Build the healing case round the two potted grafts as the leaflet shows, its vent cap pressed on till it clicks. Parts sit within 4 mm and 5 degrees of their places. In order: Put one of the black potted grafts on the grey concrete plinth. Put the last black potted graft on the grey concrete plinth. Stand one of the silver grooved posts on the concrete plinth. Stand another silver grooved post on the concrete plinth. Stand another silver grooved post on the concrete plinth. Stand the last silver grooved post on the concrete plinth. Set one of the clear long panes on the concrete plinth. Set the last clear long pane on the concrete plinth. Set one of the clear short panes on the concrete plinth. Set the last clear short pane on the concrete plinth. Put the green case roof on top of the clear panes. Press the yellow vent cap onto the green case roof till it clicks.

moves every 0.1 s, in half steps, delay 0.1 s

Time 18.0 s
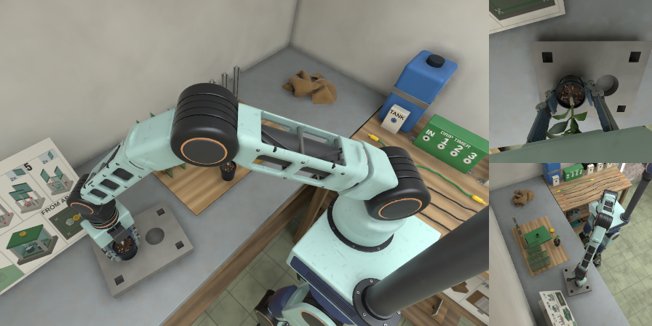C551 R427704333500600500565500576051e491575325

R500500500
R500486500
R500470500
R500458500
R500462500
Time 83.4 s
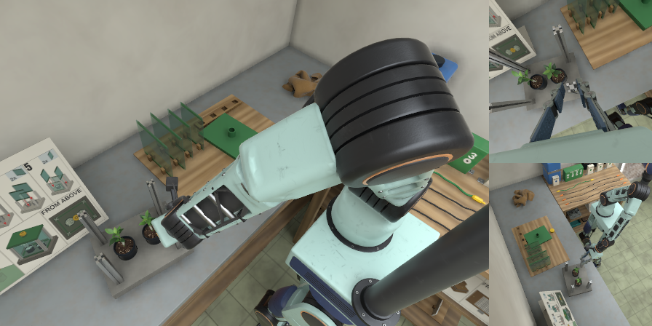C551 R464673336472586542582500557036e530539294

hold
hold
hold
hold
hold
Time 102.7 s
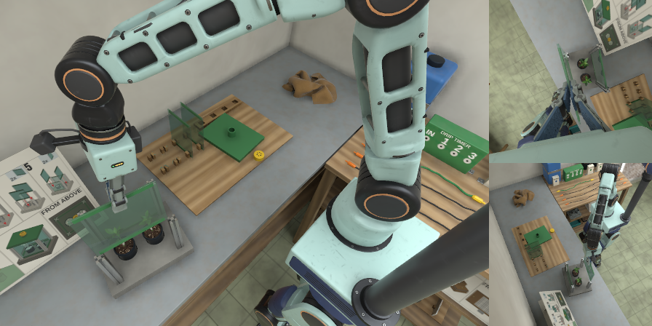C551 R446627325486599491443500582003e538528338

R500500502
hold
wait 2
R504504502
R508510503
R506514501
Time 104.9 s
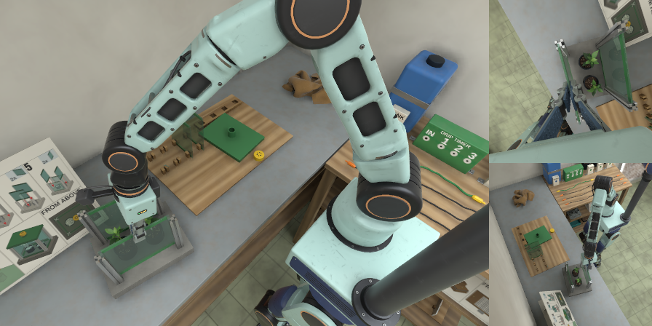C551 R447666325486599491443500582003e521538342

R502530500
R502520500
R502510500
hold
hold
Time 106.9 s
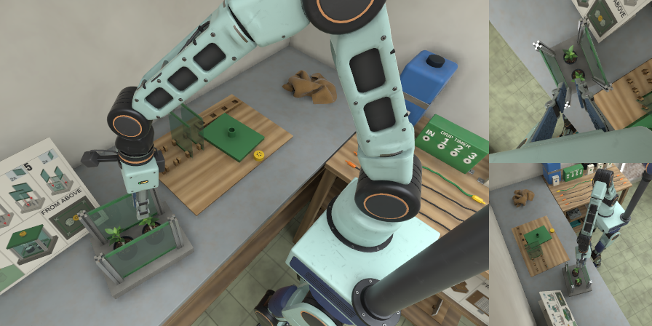C551 R448654344483598495463499593024e530533345

R506500602500538500500
R508502604500536500503
R508502604500536500500
R506504602500538500500
R506506602500538500500
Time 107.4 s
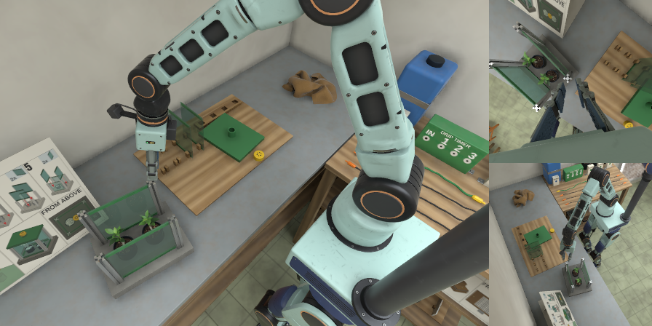C551 R450654372482598500498500600027e530534352

R508510602500536500500
R508512602502536500500
R508514602502536500500
R506516604502538500500
R506516602500538500500
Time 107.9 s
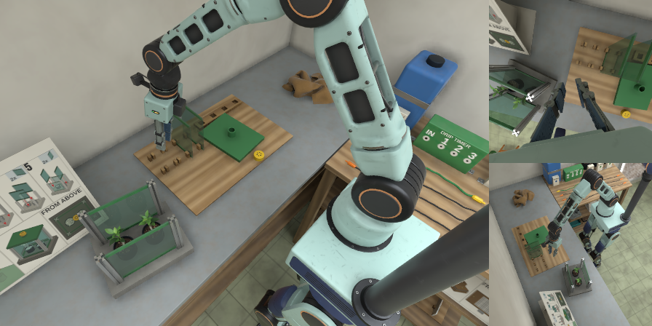C551 R452658400484599506532500595027e527540360

R506516602500538500500
R508516604502538500500
R508516602502536500500
R507514596502534502500
R505510576502526502500
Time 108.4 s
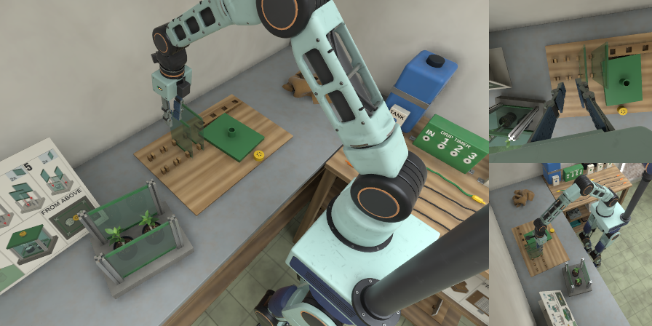C551 R454662428487599510562500578027e521550370

R503508550500518502500
R503504526502510500500
hold
hold
R500500500
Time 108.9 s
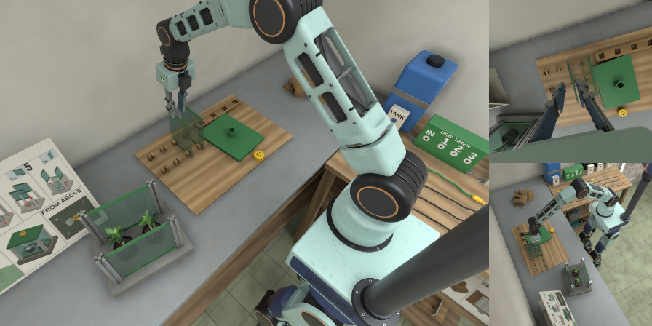C551 R454663435488598512569500573027e520553373

hold
hold
hold
R496516502498500500500
R493534507
R495550507
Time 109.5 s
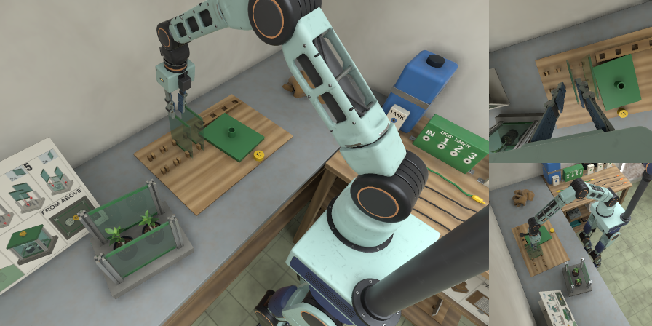C551 R454667435488599511569500573027e518556375

R496552502500500502500
R498542500
R500528500
hold
R500504500
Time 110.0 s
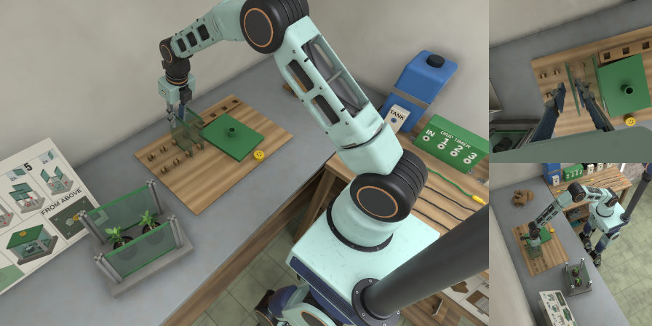C551 R453676436487599511569501573027e516560377

hold
R500500500500500500473
hold
hold
hold
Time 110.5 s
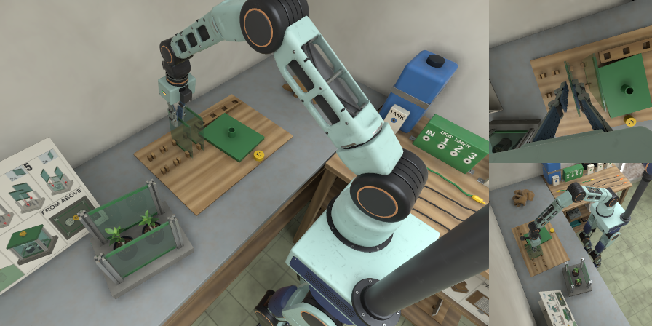C551 R453676436487598511569501573003e516560377

hold
hold
hold
hold
R500478500
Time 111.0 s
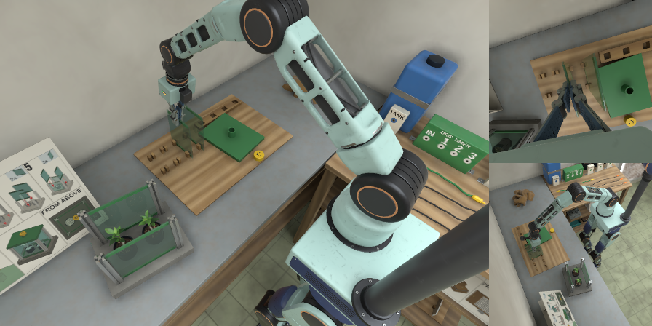C551 R453676436487598511569501573003e516560377

R498456498
R498442496
R491440487
R474440464500502500500
R460442440500504500500
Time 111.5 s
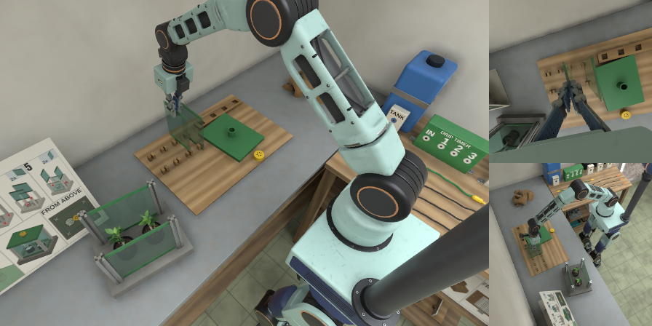C551 R451662432487598511569501572003e518553372

R451442427500504500500
R448444425500504498500
R448444425500504498500
R448444425500504500500
R450444423500506500500
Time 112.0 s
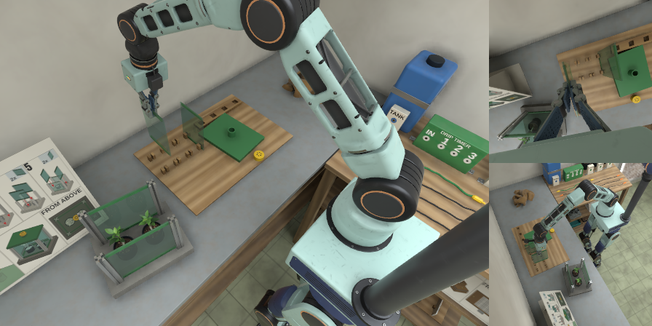C551 R437647412488598512572500569003e515548359

R452444420500506500500
R458444420500504500500
R462444417500504500500
R466444417500504500500
R467446415500504500500
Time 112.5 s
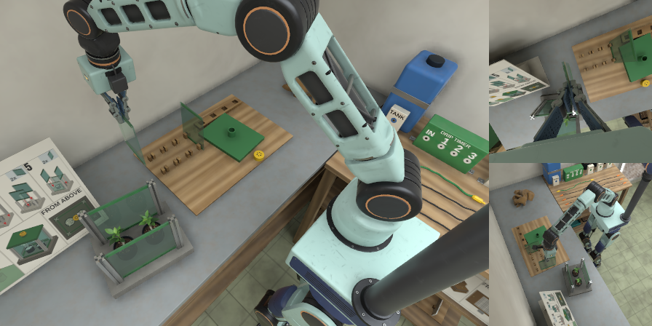C551 R426632389489598513575500566003e514545347

R469450411498504500500
R473458406500506500500
R476470402500506500500
R480478397500504500500
R484486397500504500500
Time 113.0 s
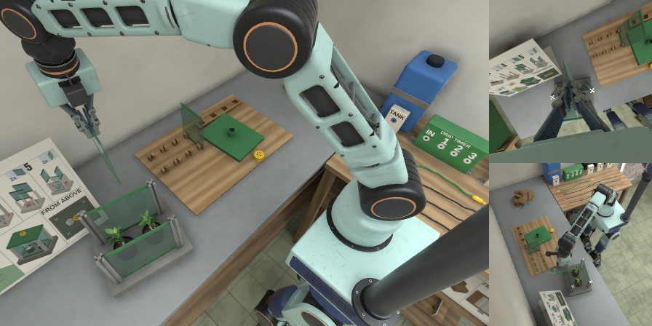C551 R419621361489598514579500562003e512544336

R488492395500506500500
R493498392498506500500
R495500392498504500500
R500506394498504500500
R501512405500504500500
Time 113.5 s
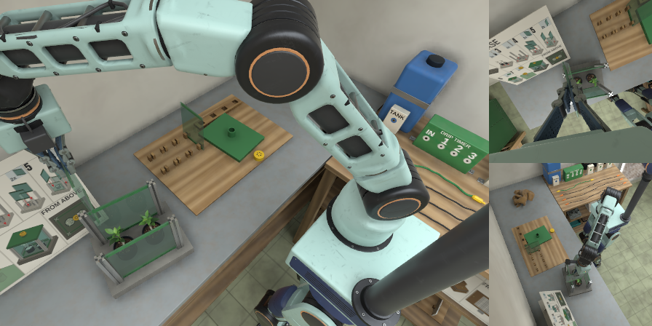C551 R417621332490598514582500558003e512544324

R502526436
R501534470500502500500
R499524494
R500508500
hold
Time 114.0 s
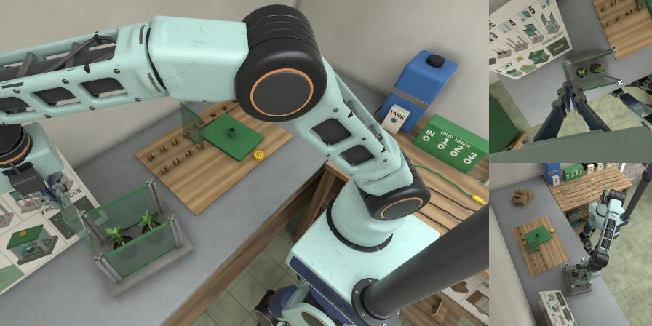C551 R418627325490598514582500557003e512545320

hold
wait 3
R502502500
R504506502
R502512500
R500516500
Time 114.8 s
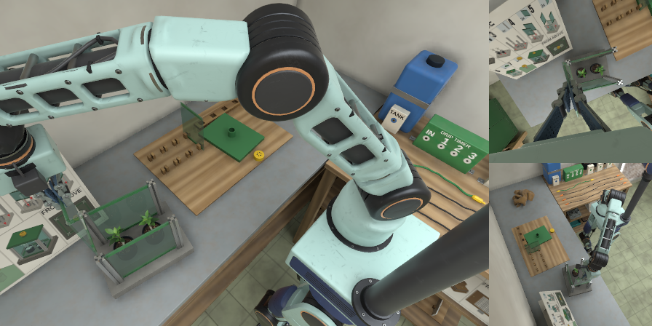C551 R418628326490598514582500557003e512545320

R500520500
R502524500
R502528500
R500534500
R500546500
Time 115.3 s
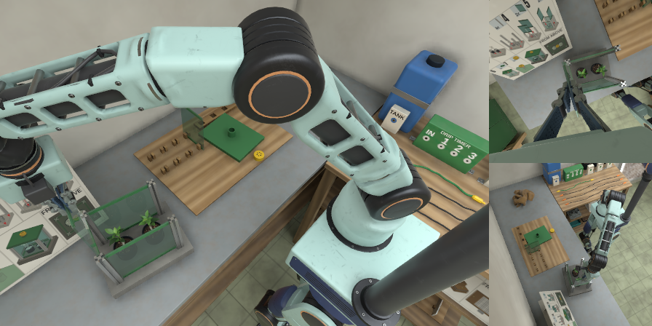C551 R418635326490598514582500557003e510546319

R500556500
R502562500
R500564500
R500566500
R500564500
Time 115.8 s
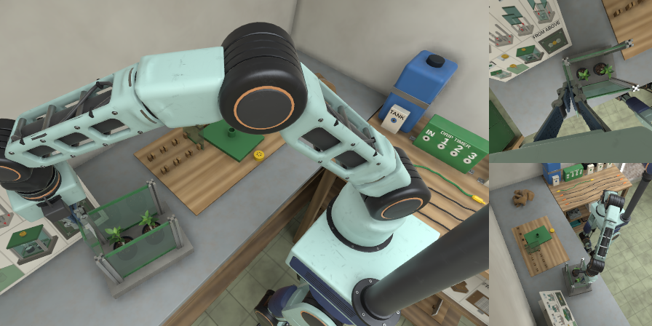C551 R418652326490598514582500557003e506551318

R502564500498500500500
R502564500
R500552500
R500540500
R500528500
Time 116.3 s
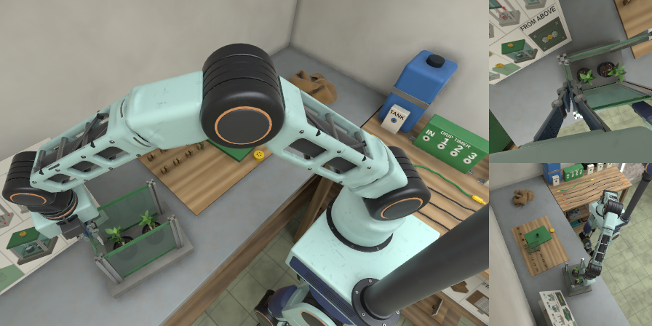C551 R418668326490599514582500557003e502556318

R500522500
R500510500
hold
hold
R500502500500500500514
hold
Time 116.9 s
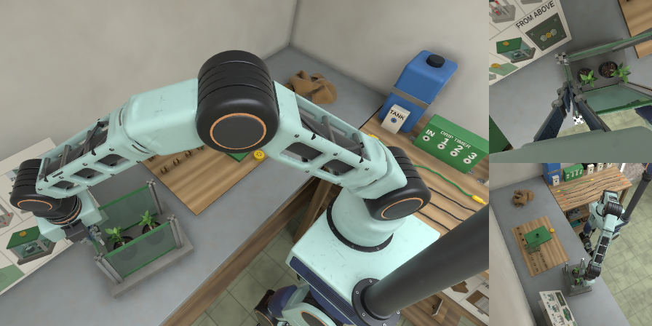C551 R418670326490599514582501557003e501557318

hold
hold
hold
hold
hold
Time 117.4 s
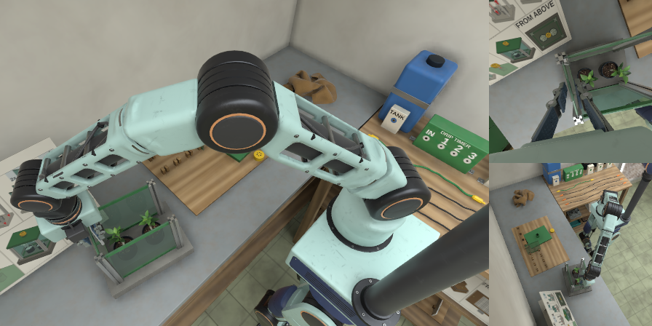C551 R418671326490598514582501557020e501557318

hold
R500496500
R500474500
R500448502
R506426516
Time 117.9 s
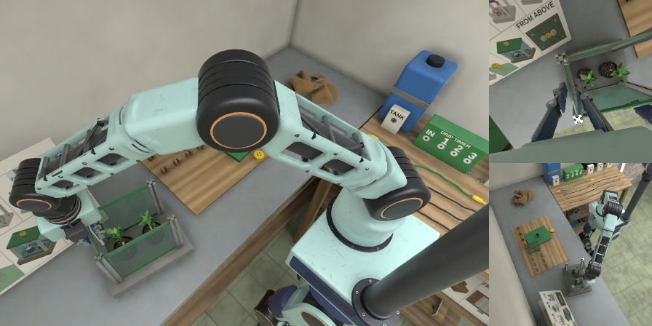C551 R418665326490598514582501557020e503555318

R514424537500498500503
R525448568500496500500
R535480591500496498504
R538498601500496498500
R538500603500494500500
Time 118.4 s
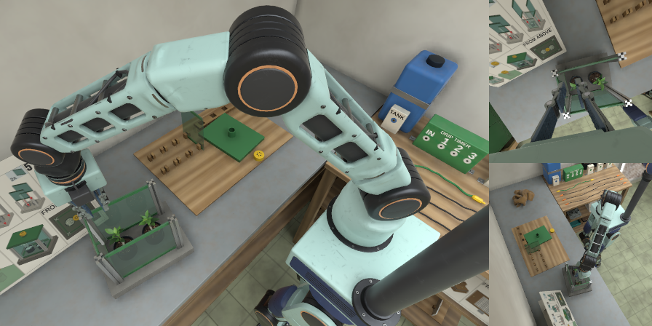C551 R424654342489599513581501559025e511545328

R538500603500494500500
R540502603500496500503
R538504603500496498500
R538506601502496498500
R538508603502496500500
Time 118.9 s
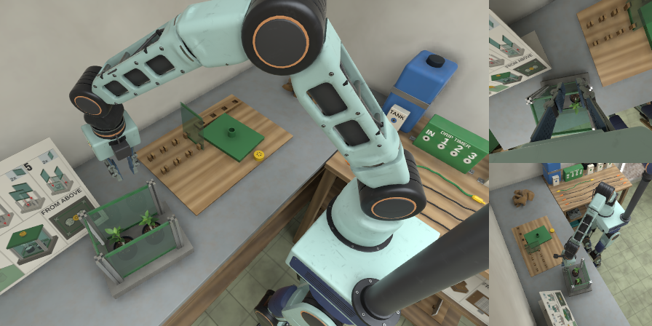C551 R435655373489599513577500563028e516542341

R538512601500494500500
R538512603500494500500
R538512605500496500500
R538512603500496500500
R538512601500494500500
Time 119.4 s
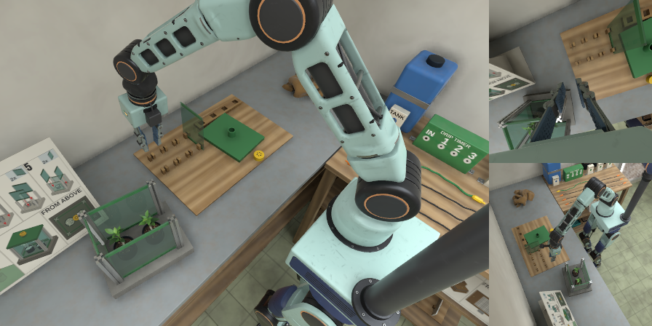C551 R445658398488599512575501566028e519543355

R538512601502494500500
R538510603502496500500
R538510601500496500500
R538512601500496500500
R538514603502496500500
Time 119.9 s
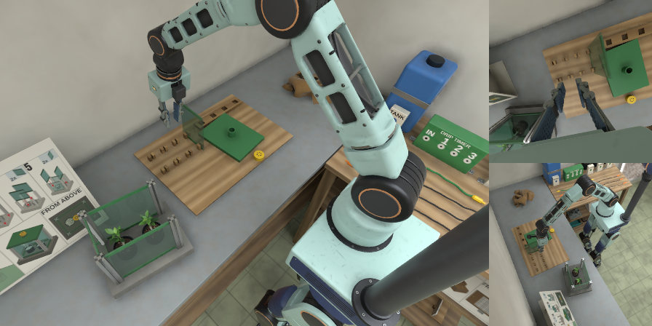C551 R455661425488599512571500570028e522549370

R534512595502496502500
R527508574500496502500
R521506552
R511502527502498500500
hold
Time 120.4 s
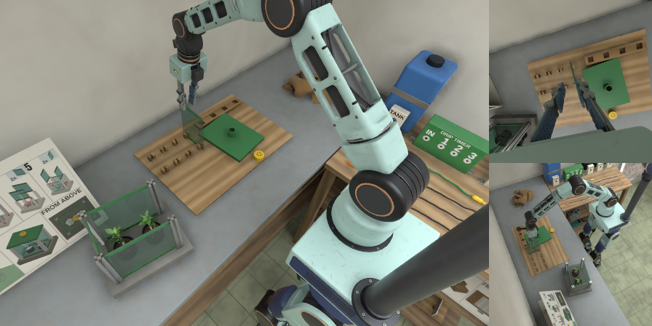C551 R463663446487599511569500573028e525555381

hold
hold
hold
R498518498
R500534498
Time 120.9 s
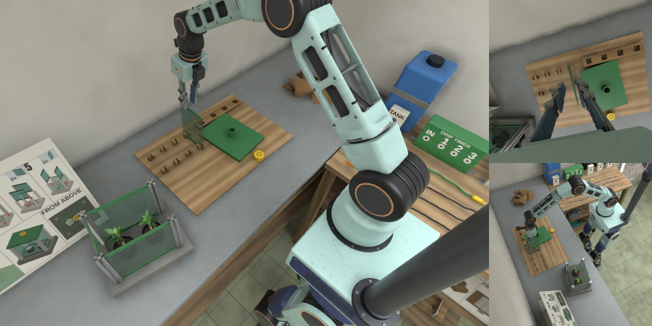C551 R463664446487598512569500573028e525555381

R500548498500502500500
R500550500
R500542500
R500530500
R500514500
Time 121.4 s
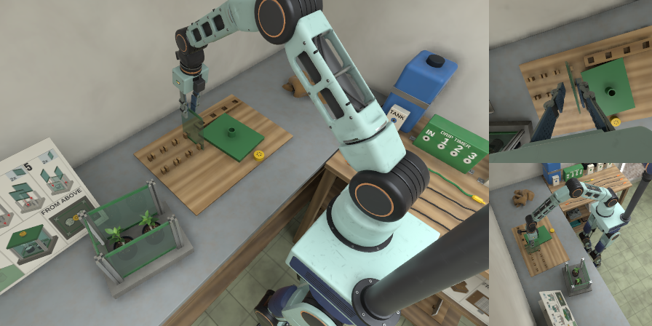C551 R463676446488598512569500572028e522560383

hold
hold
R500498500500500500472
hold
R500500500
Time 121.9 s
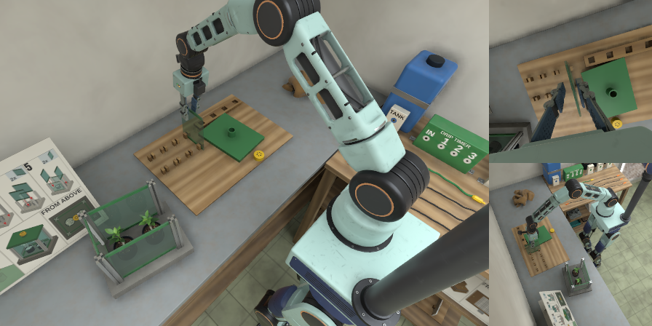C551 R463676446488598512569500572021e522560383

hold
hold
hold
hold
hold
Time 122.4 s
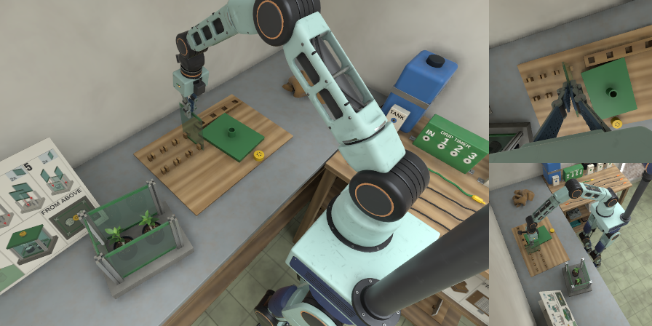C551 R463676446488598512569500572003e522560383

hold
hold
R500480500
R500458500
R500442496
R499440486
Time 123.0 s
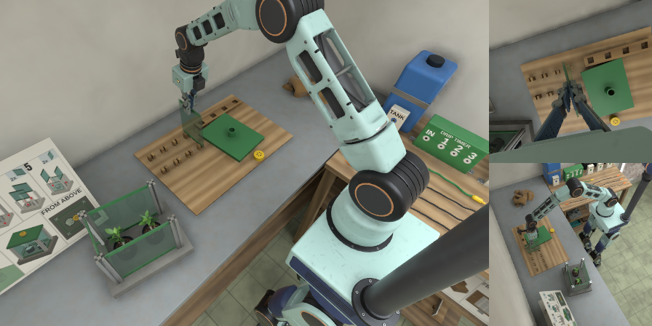C551 R463667445487598512569500572003e524556381

R496444456500502500500
R495448428500504500500
R493448410500506498500
R493450406500506498500
R491452406498506498500
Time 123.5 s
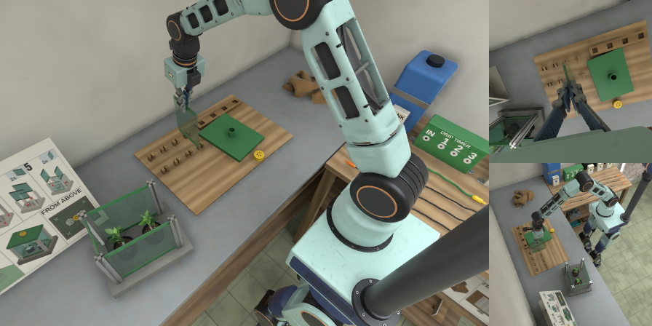C551 R461653424488598513572500569003e527543367

R491450404498506498500
R493452408498506498500
R493452408500506500500
R493452408500506500500
R493450406
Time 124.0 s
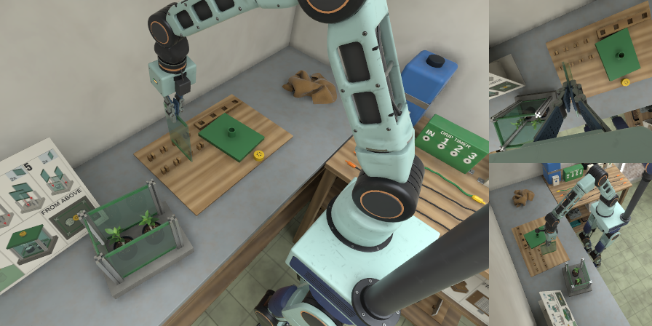C551 R459641401488598514576500565003e534532350

R491452406498504498500
R491452406498506498500
R491452406498506500500
R491450406500506500500
R493452406500506498500
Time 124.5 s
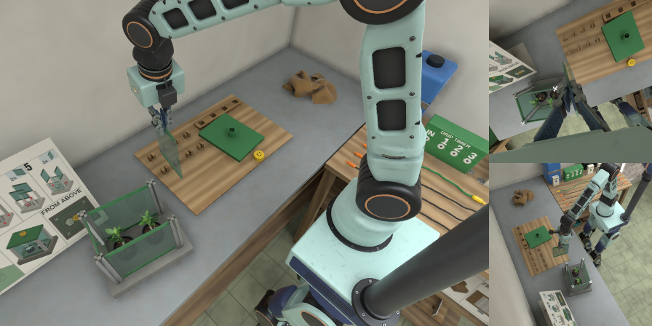C551 R457628376489598514579500561003e541526338

R493458406500506498500
R491474406498506500500
R491492408498504500500
R494514438
R499530470500502500500
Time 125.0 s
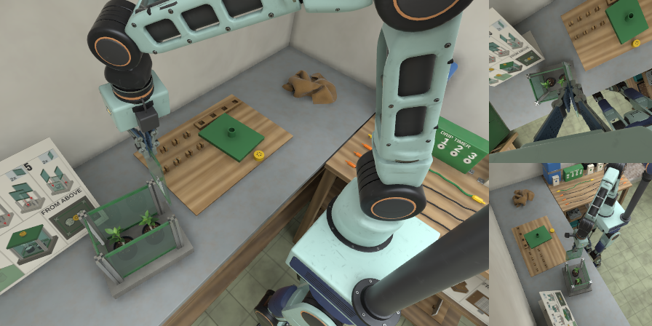C551 R455623352490598515582500558003e544525332

R501524492
R500508498
hold
hold
hold
hold
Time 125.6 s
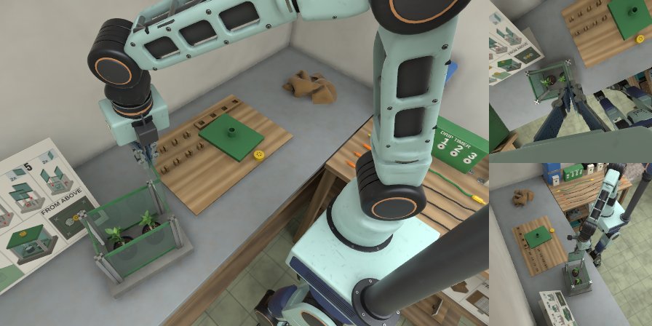C551 R455626351490598514582500557003e543525332

hold
R500506502
R498512502
R498516502
R500516500
R502520500
R500524500
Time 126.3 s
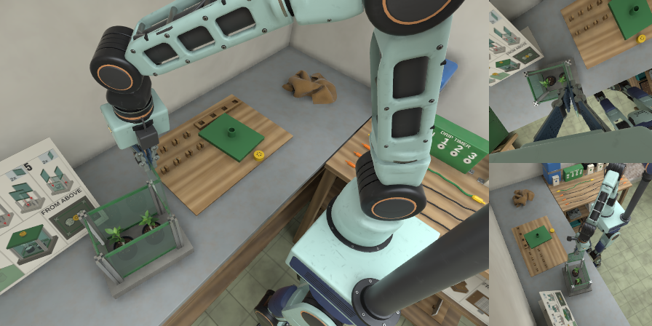C551 R455630352490598514582500557003e541526332

R500528500
R500534500
R500544500
R500556500
R500562500498500500500
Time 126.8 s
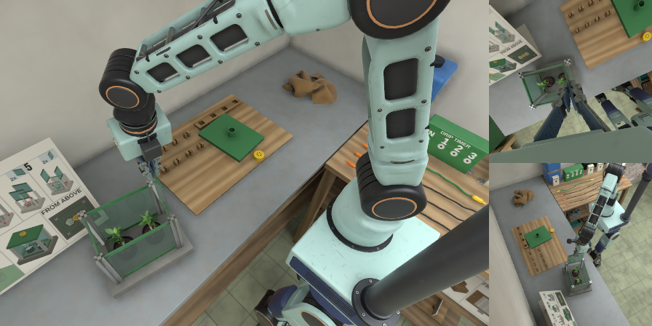C551 R455642352490598515582500557003e536528333

R502564500
R502566500
R500564500
R500564500
R500564500
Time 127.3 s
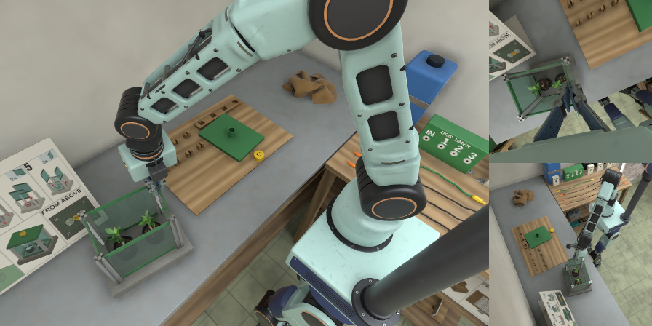C551 R455658352490599514582500557003e527533334

R500550500
R502540500
R502528500
R500520500
R500510500
